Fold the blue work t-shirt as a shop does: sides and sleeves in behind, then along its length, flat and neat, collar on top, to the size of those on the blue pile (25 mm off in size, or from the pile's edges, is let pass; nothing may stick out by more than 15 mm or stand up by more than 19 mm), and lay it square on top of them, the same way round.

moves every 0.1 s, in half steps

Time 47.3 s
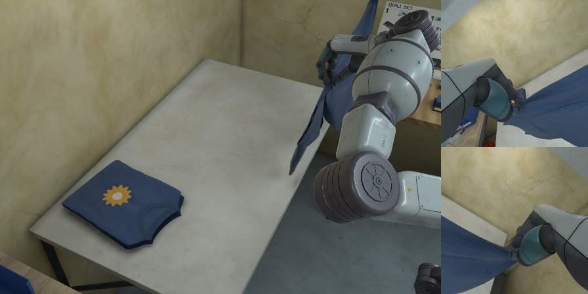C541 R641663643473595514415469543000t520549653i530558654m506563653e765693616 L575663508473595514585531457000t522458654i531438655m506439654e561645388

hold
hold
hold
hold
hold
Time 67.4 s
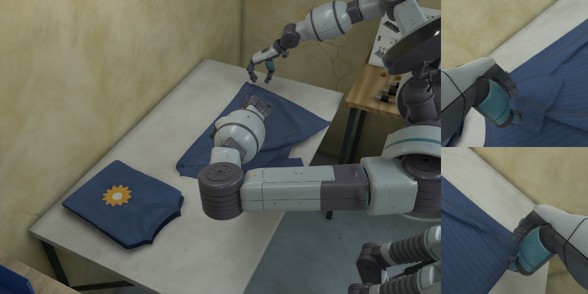C541 R547779687500600500405500530036t522530653i530586655m506586655e668671649 L509778570500600500584500445035t521470653i530414655m506414655e501705444

R511522493499496502500 L529528496500502500500
R506514492 L520516498500502500500
L511508499
hold
hold
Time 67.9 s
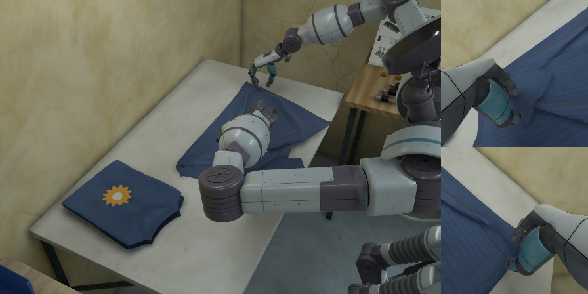C541 R549783686500600500404500528036t522530653i530586655m506586655e669673649 L514783569500600500583500444035t521470653i530414655m506414655e502708444

hold
R498506499 L498506499
R498518496 L497516500
R500528494 L496524499
R498530493 L496528502
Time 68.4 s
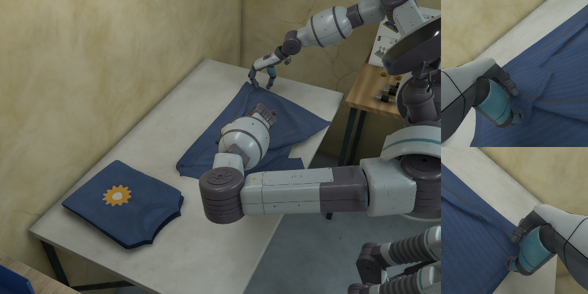C541 R549786685500600500404500528036t522530653i530586655m506586655e668674649 L513786569500600500583500444035t521470653i530414655m506414655e502710444

R498524496 L496522502
R500516497 L497516500
R500508500 L498508499
R500504500 L501506498
R500504500 L500504500
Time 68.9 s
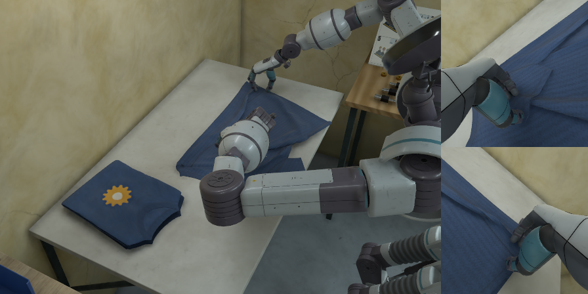C541 R548789684500600500404500528036t522530653i530586655m506586655e666675650 L513789569500600500583500444035t521470653i530414655m506414655e502712444

R502506501 L500506500
R502506501 L500506500
R500506500 L500506500
R500504500 L500506500
R500506500 L500506500
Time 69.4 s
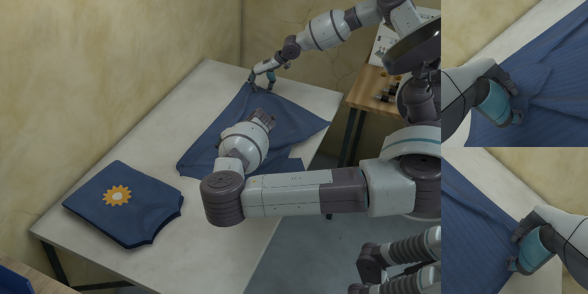C541 R549791684500600500404500528036t522530653i530586655m506586655e665675650 L513790569500600500583500444035t521470653i530414655m506414655e502713444

R500506500 L500506500
R500506500 L500506500
R500506500
hold
Lm500500499
Lt500499500
Rt499501501
hold
Ri500497500m500498500 Lt500498500i500502500
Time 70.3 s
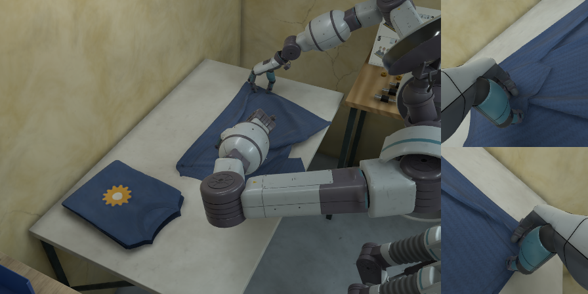C541 R549791684500600500404500528035t521530654i530586655m506586654e665675650 L513791569500600500583500444034t522469653i530415655m506414654e502714444

Rt500505500i500494500m500495500 Lt500495500i500506500m500504501
Rt500507499
Rt500507499i500494500m500495500 L500506500t500495500i500506500
Rt500506500i500494500m500495500 Lt500496500i500506500m500505500
Rt500504500i500494500m500495500 Lt500496500i500506500m500505500
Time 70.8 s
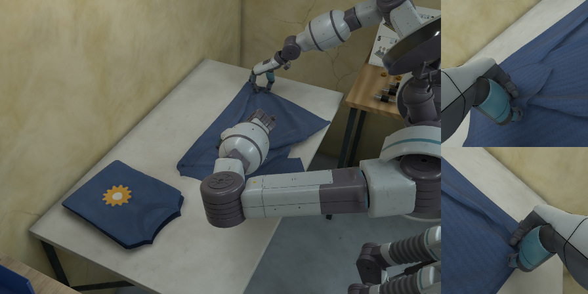C541 R548791684499600500404499528020t521538653i530577655m506578655e665675650 L513791569500600500583500444023t522464653i530422655m506420654e502714444

Rt500504500i500493500m500495500 Lt500495500i500507500m500505500
Rt500505500i500493500m500495500 Lt500495500i500507499m500505500
Rt500505500i500493500m500495500 Lt500495500i500508499m500505500
Rt500505500i500493499m500495500 L500504500t500494499i500507499m500505500
Rt500506500i500493500m500495500 Lt500494499m500505500
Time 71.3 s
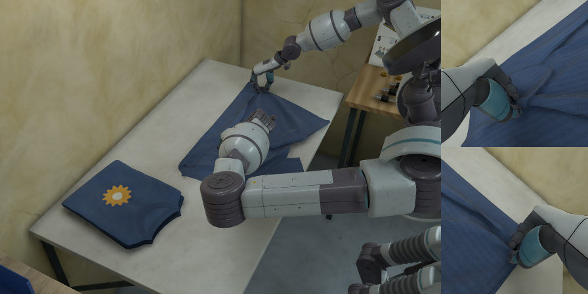C541 R548791684499600500404499528005t521543654i530568655m506571655e665675650 L513791569500600500583500444009t521459654i530431655m506428654e502714444

Rt500506500i500493500m500495500 L499506502t500493499i500506499m500505500
Rt500507500i500493499m500495500 Li500506500m500505500
Rt500508499m500494500 Lt500499500m500505500
Rt500503499i500497499m500494500 Li500505500m500505500
Rt500507498i500495498m500498499 Li500501499m500506500
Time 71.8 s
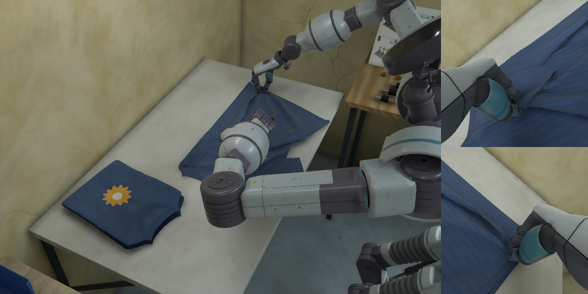C541 R548791684500600500404500528000t521545655i530565656m505565656e665675650 L513791570500600500583500444004t521459654i530435656m506434655e502714445

R502506501t501518495i499488496m501495497 Li500501499m500506499
Rt502530490i498482493m501493496 Lt501490497i499507497m500503498
Rt504536485i498476490m501489494 Lt502478494i499514495m500505497
Rt504536485 Lt503468488i499519491m501507495
Lt504466487i499521491m501508496
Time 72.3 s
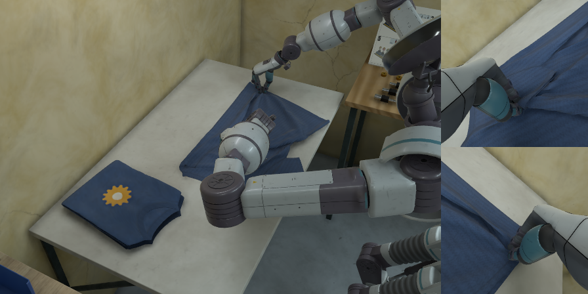C541 R549791684500600500404500528000t521547655i529564655m506564654e665675650 L513791570500600500583500444000t521457654i528437655m506438653e502714445

R499506502 Lt504467487i499522490
hold
Rt504536485
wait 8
R499500502 L500500500
R499496502 L500492500
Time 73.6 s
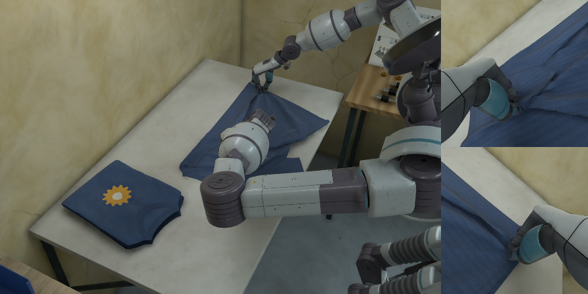C541 R549791684500600500404500528000t521547655i530564655m506563654e665675650 L513790569500600500583500444000t521457654i529437655m506438654e502714444

R497488503 L499482502m500508496
R497482503 L496470502
R496474505 L492460504500498500500
R495474506501502498500 L489456504e496472502
R492472506 L489456507498498499500e496470505
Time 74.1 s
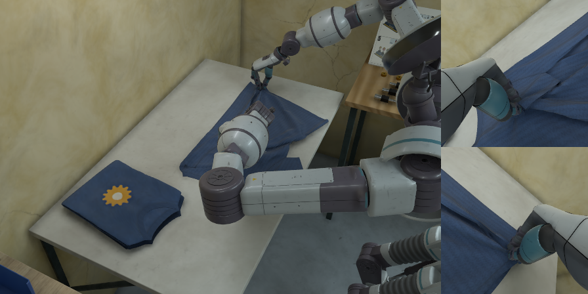C541 R548786685500600500404500529000t521547655i530564655m506562653e666674649 L512782570500600500583500445000t521456654i529437655m505439653e502710444

R491476508500502500500 L486456507498498499500e496472505
R491478508500502500500 L484458507e498478506
R489480509500504500500 L479460509500496500500e497480503
R487478510 L477458512e498476506
R487482510500504500500 L474462512e498476509
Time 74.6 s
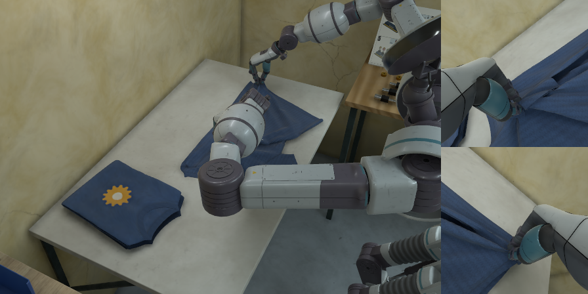C541 R545780688500600500405500531000t521547655i530564655m506562653e665671649 L507772572500600500585499447000t521456654i529437655m505439653e501704445

R488484508 L476468513500498500500
R486486507 L477472512
R489492507 L482478509500498500500
R493496505500502500500 L486484507
hold
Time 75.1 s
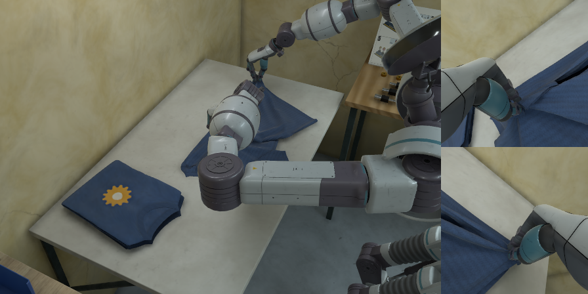C541 R542778689500600500405500533000t521547655i530564655m506562653e663671649 L502766575501600500585499448000t521456654i529437655m505439653e501700447

R499498502 L499498502
hold
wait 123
L498500499t503475492i499517493m501504498
L497498497t502480494i499514495m501503499
L495496496t502484495i500512495m501502499
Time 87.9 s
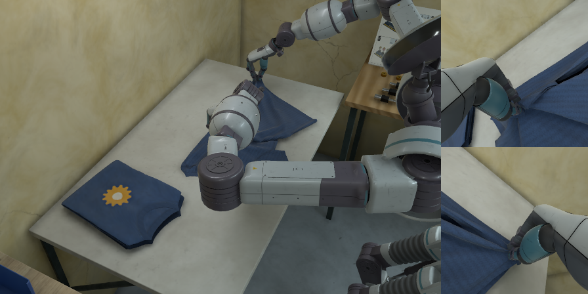C541 R542778689500600500405500533000t521547655i530564655m506562653e663670649 L502766575500600500585499448000t520456654i528437655m506439654e501700447

L495496496t502486496i501510496m501502499
L494496495t502488497i501508498m500501500
L492494494t501488497i500506498
L491492495t501489497
L492494494t501491498i499507498
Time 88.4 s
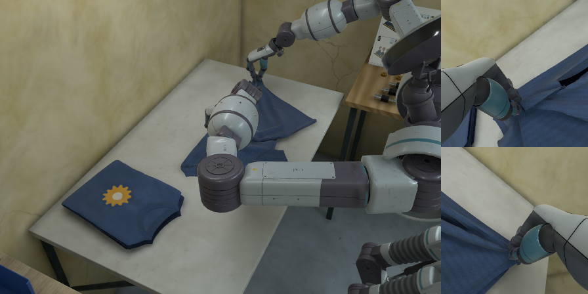C541 R542778689500600500405500533000t521547655i530564655m506562653e663670649 L500764574500600500585499448000t521456654i530436655m506438654e501700445

L491494492t501492498m500501499
L491494492i499507498
L490492494
L491494492t501492498
L492494494i500506498e499490492
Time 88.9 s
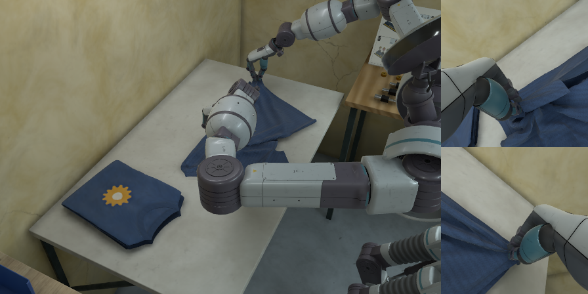C541 R542778689500600500405500533000t521547655i530564655m506562653e663670649 L498763572501600500585499448000t521456654i530436655m505438654e500699443

L494494495
L494494498
L495498496
hold
hold
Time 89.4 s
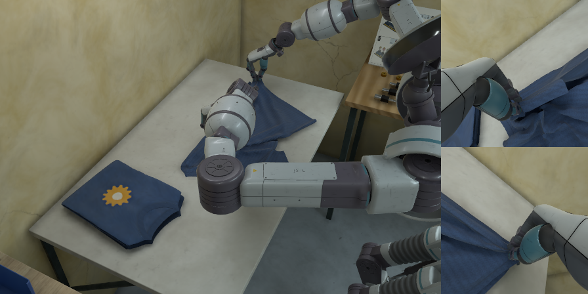C541 R542778689500600500405500533000t521547655i530564655m506562653e662670649 L497762571501600500585499448000t521456654i531436655m505438654e500698442

hold
hold
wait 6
L495496503t501490497i499507497
L489492507502498501500t502482494i499513495m501504498
L483488511t504472490i498519492m501507497
